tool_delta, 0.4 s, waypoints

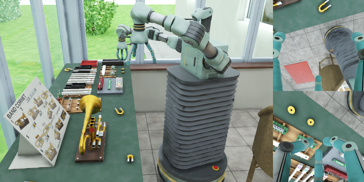R -116 591 1889, 0 100 0, 12 0 -99, 24, tips 0 -20 146, 17 10 146, -17 10 147. L 14 373 1191, 0 100 0, -32 0 95, 142, tips 0 82 147, 71 -41 147, -71 -41 147. Base. Camera 735, 0 43 90, 100 0 0

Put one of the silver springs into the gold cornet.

R499501500500500500499t500500500i500500500m500500500 L501500501500500500500 B538517544
